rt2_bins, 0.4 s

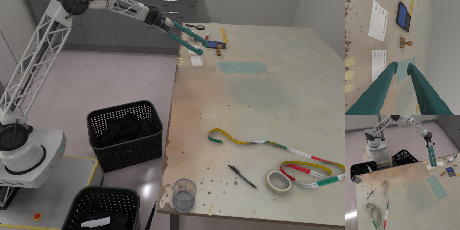R 1019 770 921, 87 0 -50, 50 0 87, 41. Camera 923 -676 1617, -5 73 -68, 100 8 1

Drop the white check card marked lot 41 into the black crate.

0 130 128 103 128 128 128 201
